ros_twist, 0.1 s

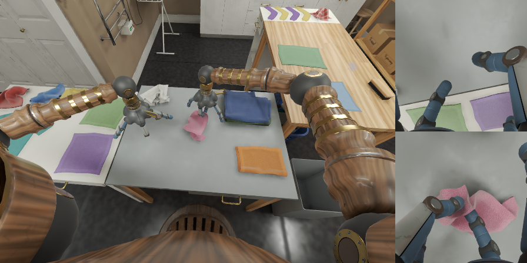R 732 18 884, 1 0 -100, -91 42 -1, 2, tips 0 -6 178, 116 0 177, 0 16 179, -115 0 177. L 542 320 959, 0 0 -100, -87 -50 0, 55, tips 0 37 179, 143 0 160, 0 -38 179, -144 0 159. Base. Head 5 58. Camera 107 9 1672, 52 4 -85, 9 -100 0

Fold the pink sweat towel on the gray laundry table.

right_twist: {linear: {x: -0.017, y: -0.004, z: 0.116}, angular: {x: -0.01, y: -0.03, z: -0.23}}
right_gripper: {position: 0.000}
right_thumb: {thumb_x: 0.000, thumb_y: 0.000, thumb_z: 0.000}
right_index: {index_x: 0.000, index_y: 0.000, index_z: 0.000}
right_middle: {middle_x: 0.000, middle_y: 0.000, middle_z: 0.000}
right_ring: {ring_x: 0.000, ring_y: 0.000, ring_z: 0.000}
left_twist: {linear: {x: 0.000, y: 0.000, z: 0.000}, angular: {x: 0.00, y: 0.00, z: 0.00}}
left_gripper: {position: 0.055}
left_thumb: {thumb_x: 0.000, thumb_y: 0.000, thumb_z: 0.000}
left_index: {index_x: 0.000, index_y: 0.000, index_z: 0.000}
left_middle: {middle_x: 0.000, middle_y: 0.000, middle_z: 0.000}
left_ring: {ring_x: 0.000, ring_y: 0.000, ring_z: 0.000}
cmd_vel: {linear: {x: 0.000, y: 0.000}, angular: {z: 0.00}}
head: {pan: 0.00, tilt: 0.00}
